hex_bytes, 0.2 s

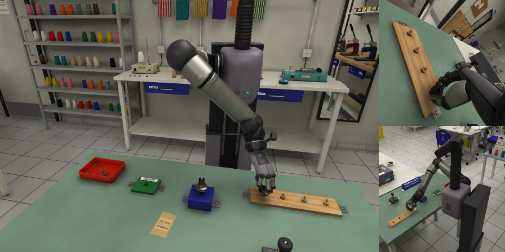R 224 464 558, 0 100 0, 21 0 -98, 20, tips 13 22 104, 20 55 105, 5 55 105, -8 35 48. Base. Camera 501, 0 42 91, 100 0 0

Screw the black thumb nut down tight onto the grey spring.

7A87FE6F3800800800EE4800800800800800800800800800800800800800800800
